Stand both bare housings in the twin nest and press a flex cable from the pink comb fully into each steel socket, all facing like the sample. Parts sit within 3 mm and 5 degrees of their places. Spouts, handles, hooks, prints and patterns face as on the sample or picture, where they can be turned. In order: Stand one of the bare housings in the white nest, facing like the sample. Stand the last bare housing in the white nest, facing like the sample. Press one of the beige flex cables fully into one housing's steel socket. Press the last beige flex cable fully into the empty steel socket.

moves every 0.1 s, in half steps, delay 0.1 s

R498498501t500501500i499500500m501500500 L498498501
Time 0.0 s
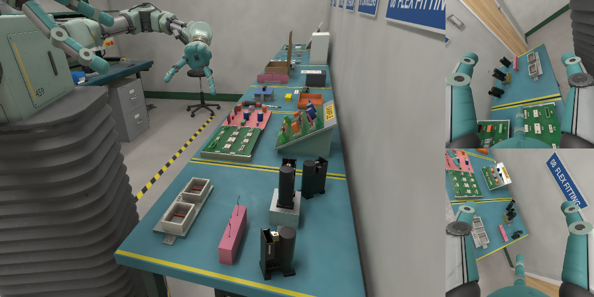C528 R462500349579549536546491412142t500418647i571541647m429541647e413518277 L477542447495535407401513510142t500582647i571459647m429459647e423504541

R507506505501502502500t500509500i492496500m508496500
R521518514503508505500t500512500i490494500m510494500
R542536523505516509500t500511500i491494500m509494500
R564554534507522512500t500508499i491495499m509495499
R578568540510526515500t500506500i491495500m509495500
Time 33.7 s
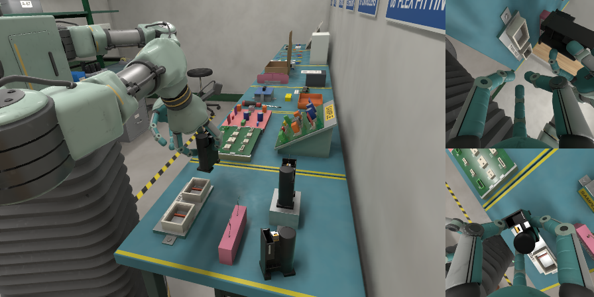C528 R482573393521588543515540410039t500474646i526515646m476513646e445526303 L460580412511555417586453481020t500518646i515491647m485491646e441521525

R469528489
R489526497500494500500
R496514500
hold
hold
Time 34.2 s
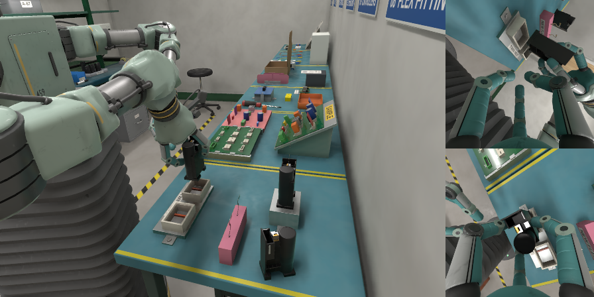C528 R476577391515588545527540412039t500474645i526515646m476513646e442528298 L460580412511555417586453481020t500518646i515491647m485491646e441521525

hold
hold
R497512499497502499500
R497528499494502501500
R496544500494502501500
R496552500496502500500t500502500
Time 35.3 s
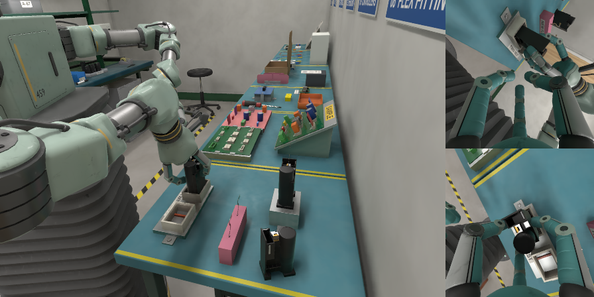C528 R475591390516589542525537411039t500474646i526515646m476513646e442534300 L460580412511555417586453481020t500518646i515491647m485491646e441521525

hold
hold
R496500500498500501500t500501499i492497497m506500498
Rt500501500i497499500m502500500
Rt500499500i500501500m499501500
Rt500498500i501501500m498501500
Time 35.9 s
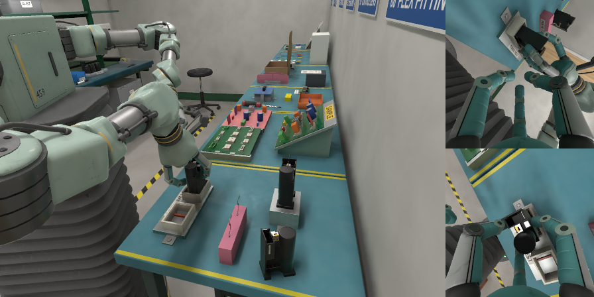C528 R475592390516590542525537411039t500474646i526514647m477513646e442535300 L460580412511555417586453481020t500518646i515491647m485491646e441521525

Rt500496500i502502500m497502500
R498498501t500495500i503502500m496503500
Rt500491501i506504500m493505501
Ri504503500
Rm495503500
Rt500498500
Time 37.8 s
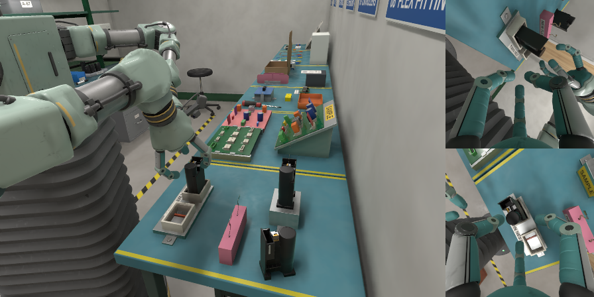C528 R477577377517591538525534409060t500462647i533519647m467519646e436525292 L460580412511555417586453481020t500518646i515491647m485491646e441521525

R579498397478508496500
R579498398479508495500
R579498398479508495500
R578498399479508495500
R578498399477508494500
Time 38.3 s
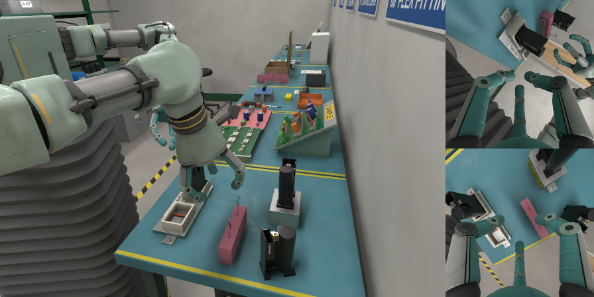C528 R495577354521595523520519404060t500462647i533519647m467519646e433520290 L460580412511555417586453481020t500518646i515491647m485491646e441521525

R575496403479506495500
R571496408479506495500
R557496424484506495500
R542498443486504496500
R522498470
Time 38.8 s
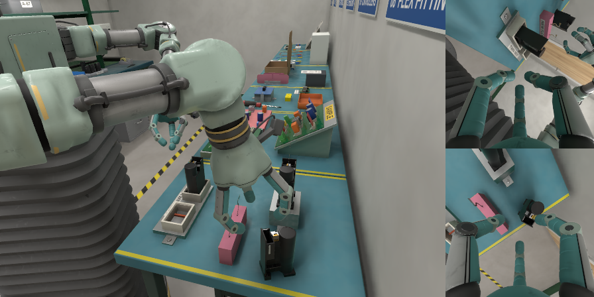C528 R511577333525597508515504401060t500462647i533519647m467519646e436517292 L460580412511555417586453481020t500518646i515491647m485491646e441521525

R510496488
hold
hold
hold
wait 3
R497496504
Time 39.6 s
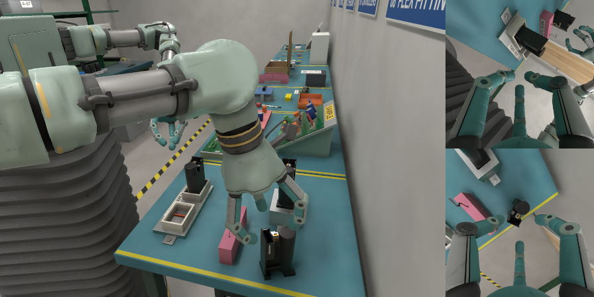C528 R514577329526597504515500401060t500462647i533519647m467519646e437517293 L460580412511555417586453481020t500518646i515491647m485491646e441521525

hold
hold
R500512504500502500500
R505528504
R509548504
R512556505
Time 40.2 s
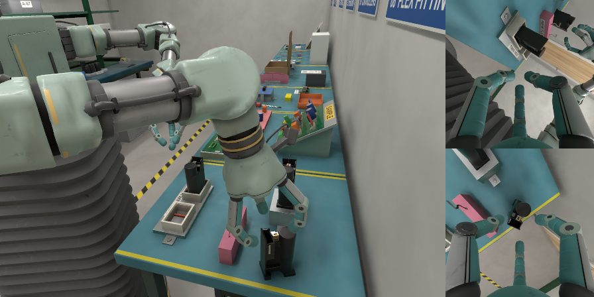C528 R515580329526597504514500401060t500462647i533519647m467519646e437518293 L460580412511555417586453481020t500518646i515491647m485491646e441521525

R514558504
R512552505
R508542502
R505530502
R503516501
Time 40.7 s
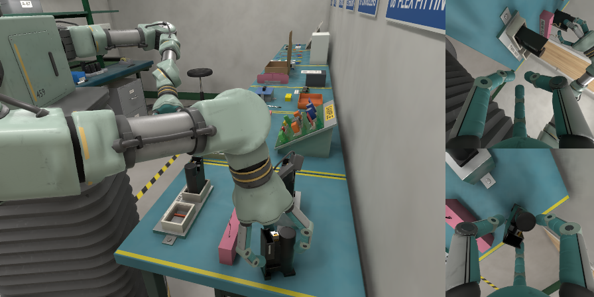C528 R518592330525597504514501401060t500462647i533519647m467519646e440524296 L460580412511555417586453481020t500518646i515491647m485491646e441521525

hold
hold
R496498502t500504500i496497500m503498500
Rt500505500i495497500m504498500
Rt500505500m504498500
Rt500505500i495497500m504498500
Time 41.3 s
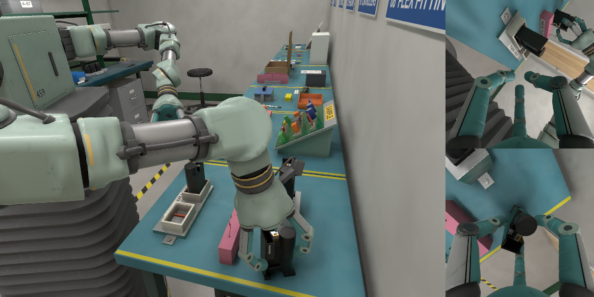C528 R518594330526597504514501401054t500465647i530517647m469518646e440526297 L460580412511555417586453481020t500518646i515491647m485491646e441521525

Rt500505500i495497500m504498500
Rt500505500i495497500m504498500
Rt500505500i499500500m504498501
Rt500500499m504498500
Rt500502499i497498499m501499500
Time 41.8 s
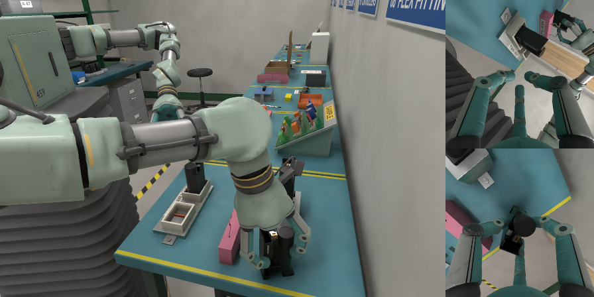C528 R518594330526597504514500401043t500471647i525515647m474516647e440526297 L460580412511555417586453481020t500518646i515491647m485491646e441521525

Rt500505498i492494497m504497498
Rt500509498i489493496m507495497
hold
Ri493493497m505496498
Ri494492497
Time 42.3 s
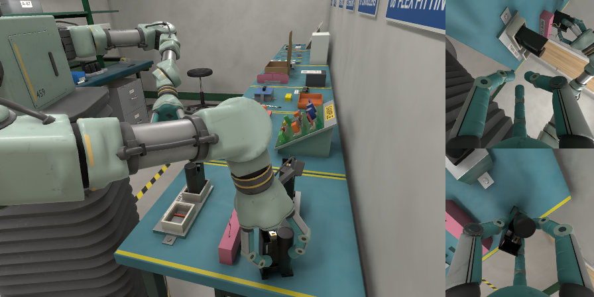C528 R518594330526597504514500401038t500472647i522515646m478514646e440526297 L460580412511555417586453481020t500518646i515491647m485491646e441521525

Rm504497498
hold
R498492501
R498474501i494491497m503496499
R498452501
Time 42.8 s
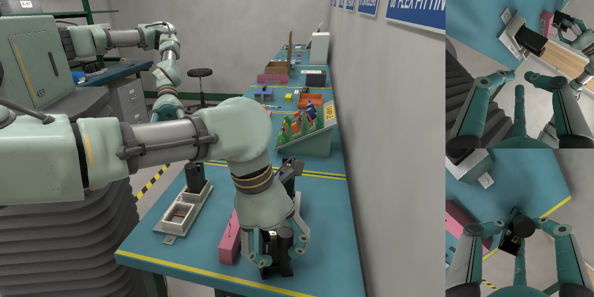C528 R518594330526597504514501401038t500472647i522515646m478514645e440526297 L460580412511555417586453481020t500518646i515491647m485491646e441521525

R499424503
R497402504
R496382502
R496372502
R493368504500506500500t500508497i495491497m502497499
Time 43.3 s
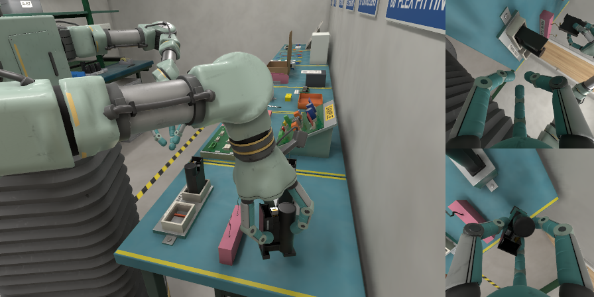C528 R518578330526597504514500401038t500471647i523514646m478513646e440518296 L460580412511555417586453481020t500518646i515491647m485491646e441521525

R485376510500514500500
R475412520500526500500
R465456528500536500500
R458494532498544501500
R455510531500546500500m501496499
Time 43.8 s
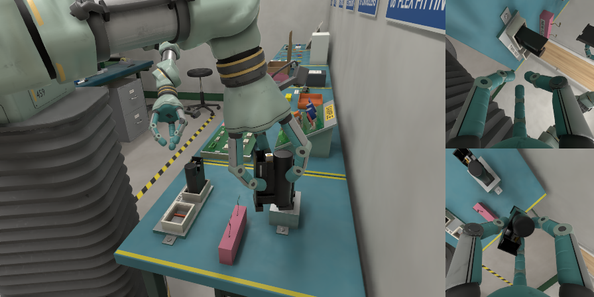C528 R515556332526597501501501400038t500471647i523513646m478513646e439506296 L460580412511555417586453481020t500518646i515491647m485491646e441521525

R456516533500546500500
R455516531500546500500
R456516533500548500500
R456516533500548500500
R456516533500548500500
